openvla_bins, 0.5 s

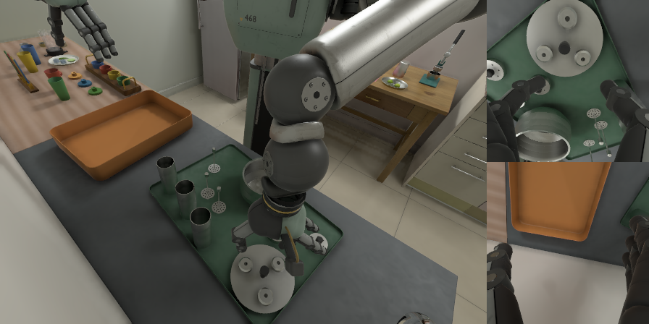R -400 -288 558, -7 70 71, 93 31 -21, 126, tips 0 -75 145, 23 74 147, 0 74 147, -23 74 147. L 45 160 438, -7 70 71, -99 1 -12, 63, tips 0 47 145, 23 -103 129, 0 -33 147, -23 -103 129. Base. Camera 560, 7 -70 -71

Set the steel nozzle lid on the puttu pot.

128 128 128 128 128 128 255 128 128 128 128 128 128 128 128 128 128 128 128 132 169 152 129 121 120 83 128 123 127 128 128 128 128 134 126 128 128 128 128 128 128
